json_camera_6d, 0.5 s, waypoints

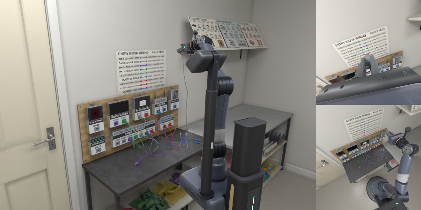R 146 -367 1527, -59 2 81, 80 -17 58, 15. Base. Camera 820, 0 -96 -27
{"arm": {"position": [0.146, -0.367, 1.527], "rotation": [-0.146, -0.985, -0.088, 0.796, -0.170, 0.581], "gripper": 0.015}, "base": [0.000, 0.000, 0.000]}

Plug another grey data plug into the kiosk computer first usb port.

{"arm": {"position": [-0.006, -0.333, 1.425], "rotation": [-0.171, -0.980, -0.102, 0.689, -0.193, 0.699], "gripper": 0.000}, "base": [0.000, 0.000, 0.000]}
